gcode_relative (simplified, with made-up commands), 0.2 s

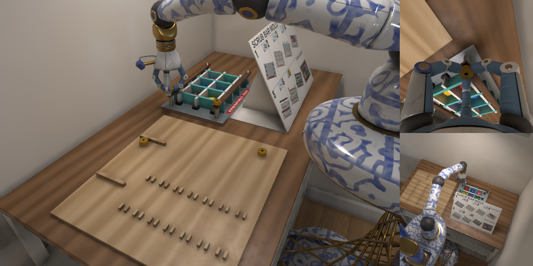R 686 -21 70, 0 0 -100, 48 -88 0, 20, tips 0 -18 132, 15 9 132, -16 9 132. Base. Camera 170 684 522, 40 -70 -59, -87 -48 -2

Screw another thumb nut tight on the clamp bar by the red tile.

G91 G1 X-0.1 Y0.2 Z-0.9 A0.1 B0.1 C-23.4 S5.4
